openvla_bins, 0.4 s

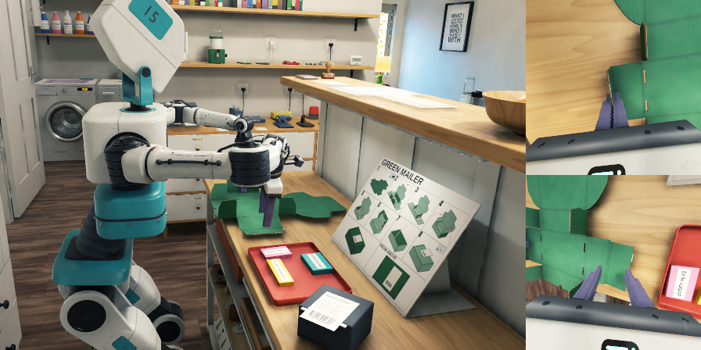R 6 127 1406, -10 81 58, 19 59 -78, 54. L -79 55 1792, -3 96 29, 21 29 -93, 2. Base. Camera 1400, 3 -96 -29

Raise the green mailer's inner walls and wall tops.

128 158 132 120 128 126 108 128 128 128 128 128 128 0 128 128 128
